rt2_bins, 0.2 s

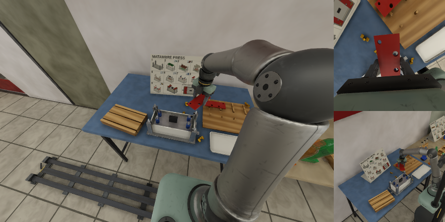R 504 83 997, 1 0 -100, -58 -82 0, 58. Base. Head 12 50. Camera 8 167 1449, 63 14 -76, 22 -98 0

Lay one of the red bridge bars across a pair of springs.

0 111 163 128 127 129 150 144 128 128 128 128 128
